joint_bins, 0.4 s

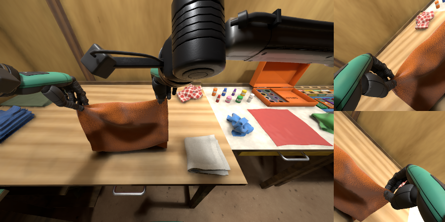R joints 118 33 -82 128 65 -88 82, 427 19 1074, 20 5 -98, 95 24 20, 0, tips 16 45 122, 19 61 125, 4 59 125, -13 55 122, -28 57 109. L joints 20 69 20 140 73 -84 30, 423 260 1054, 19 -4 -98, -95 24 -19, 0, tips 19 -43 123, 21 -59 127, 3 -53 125, -13 -47 122, -28 -50 109. Torso joints 207. Base. Head 0 32. Camera 164 0 1262, 75 0 -66, 0 -100 0

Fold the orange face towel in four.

127 128 127 126 127 129 127 0 128 128 128 128 128 128 128 128 128 128 128 128 128 128 128 129 129 125 126 127 131 128 0 128 128 128 128 128 128 128 128 128 128 128 128 128 128 128 128 128 128 128 128 128
